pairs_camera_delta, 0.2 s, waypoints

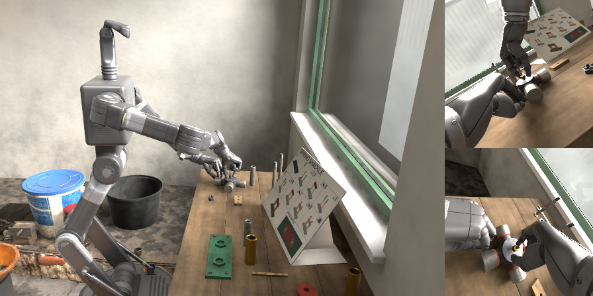R 39 129 1687, -3 95 31, 84 -15 53, 11, tips 15 28 124, 16 65 125, 7 43 68, -10 41 59, -22 41 54. L -19 147 1747, 44 90 -2, -84 42 35, 0, tips 14 -40 123, 23 -49 125, 6 -49 125, -10 -41 60, -21 -40 54. Base. Camera 739, 3 -94 -33

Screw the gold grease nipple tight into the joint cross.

R: position x=+1 y=-2 z=+0 rotation rx=+1.1 ry=-19.7 rz=-6.9 grip=+1 thumb thumb_x=+0 thumb_y=-1 thumb_z=+0 index index_x=-1 index_y=+1 index_z=+1 middle middle_x=-1 middle_y=+0 middle_z=+5 ring ring_x=+0 ring_y=-1 ring_z=+4 little little_x=+1 little_y=-1 little_z=+3 | L: position x=+0 y=+0 z=+0 rotation rx=+0.0 ry=+0.0 rz=+0.1 thumb thumb_x=+0 thumb_y=-3 thumb_z=-1 index index_x=+0 index_y=+2 index_z=-1 middle middle_x=+0 middle_y=+1 middle_z=+0 ring ring_x=+0 ring_y=+0 ring_z=+0 little little_x=+0 little_y=+0 little_z=+0 | base forward=+0 left=+0 turn_left=+0.0
